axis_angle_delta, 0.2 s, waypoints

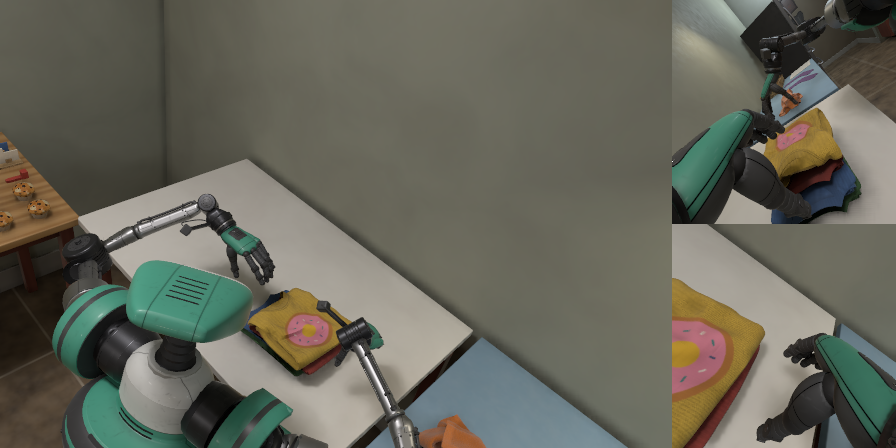R 498 -202 119, 2 14 -99, 99 -11 1, 93, tips 15 -7 124, 20 101 125, 4 101 125, -12 102 122, -28 101 104. L 481 128 166, -4 -45 -89, 7 89 -46, 93, tips 15 7 124, 21 -101 125, 4 -101 125, -12 -101 122, -28 -100 105. Base. Camera -355 -477 1197, 71 33 -61, 54 -82 18

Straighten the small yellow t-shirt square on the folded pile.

right position: -0.3 0.2 -2.3; rotation: 0.87 -0.02 -0.49 2.1; gripper: 9.3; thumb: 0.0 -0.1 -0.1; index: 0.0 0.0 0.0; middle: 0.1 0.1 0.0; ring: 0.0 -0.1 0.0; little: -0.1 0.0 0.1
left position: -0.7 -0.4 0.1; rotation: 0.99 0.10 0.00 2.2; gripper: 9.3; thumb: 0.0 0.0 0.0; index: 0.0 -0.1 0.0; middle: -0.1 -0.1 0.0; ring: 0.0 0.0 0.0; little: 0.0 -0.1 0.0
base: 0.0 0.0 0.0
